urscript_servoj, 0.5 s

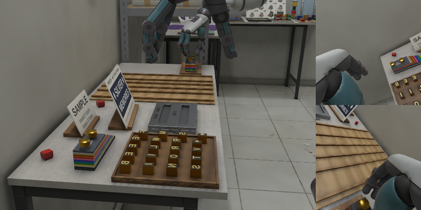R joints 67 86 -50 107 99 -45 -25, 629 -479 102, 2 0 -100, 78 62 2, 33, tips 21 31 153, 34 84 154, 9 85 154. L joints 60 95 -24 127 72 -70 50, 580 468 291, 0 0 -100, -98 -20 0, 119, tips 22 14 152, 30 -130 154, 6 -130 154. Torso joints 444. Base. Camera 545 1114 415, 14 -93 -34, -99 -15 0
servoj([1.1640, 1.5009, -0.8790, 1.8719, 1.7208, -0.7930, -0.4374]) # right
rq_move(184) # right
set_thumb([0.021, 0.031, 0.153]) # right
set_index([0.034, 0.084, 0.154]) # right
set_middle([0.009, 0.085, 0.154]) # right
servoj([1.0558, 1.6588, -0.4201, 2.2155, 1.2562, -1.2244, 0.8726]) # left
rq_move(0) # left
set_thumb([0.022, 0.014, 0.152]) # left
set_index([0.030, -0.130, 0.154]) # left
set_middle([0.006, -0.130, 0.154]) # left
set_torso([0.444])
set_base([0.000, 0.000, 0.0000])

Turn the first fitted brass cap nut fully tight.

servoj([1.1555, 1.4945, -0.8821, 1.8647, 1.7251, -0.7865, -0.4563]) # right
rq_move(185) # right
set_thumb([0.022, 0.032, 0.153]) # right
set_index([0.034, 0.084, 0.155]) # right
set_middle([0.009, 0.086, 0.155]) # right
servoj([1.0557, 1.6576, -0.4195, 2.2153, 1.2557, -1.2257, 0.8725]) # left
